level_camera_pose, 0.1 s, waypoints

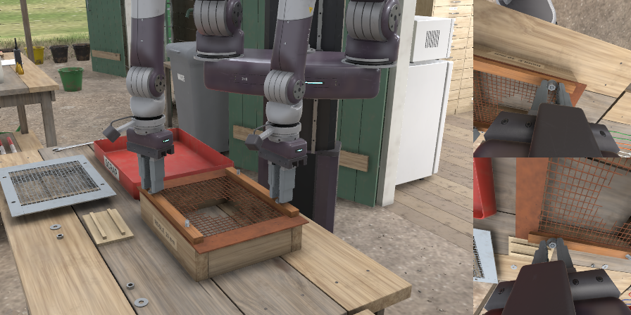R -184 426 1000, 0 100 -1, 79 -1 -61, 21. L 90 426 947, -1 100 -1, 58 0 -82, 21. Base. Camera 532, 0 34 94, 100 0 0
R454606500500600499579499439021 L523606487499600499558500418021 B500500500

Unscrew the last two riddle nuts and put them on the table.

R454606500500600499575500434021 L523606487499600499553500415021
